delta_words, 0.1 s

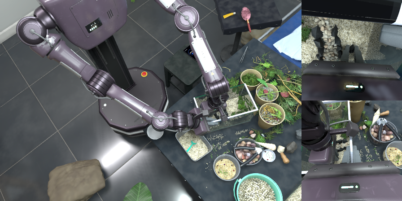R 120 1025 376, 72 67 17, 22 0 -97, 6. L 111 1127 455, -15 99 -4, -96 -16 -22, 13. Camera 1155, -15 89 44, 99 16 0

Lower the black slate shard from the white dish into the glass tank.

R right 0 close 6 L right 0 tipaway 0 open 11
